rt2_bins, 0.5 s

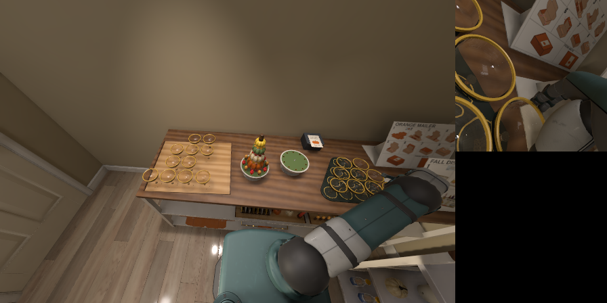R 461 -652 109, -13 -12 -98, 70 -72 0, 96, tips 16 -9 124, 20 101 125, 4 103 126. Base. Camera 16 180 858, 63 6 -77, 10 -100 0

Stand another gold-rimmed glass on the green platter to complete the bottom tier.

0 128 128 152 128 128 128 0 128 128 128 129 128 129 128 128 128 128 128 128
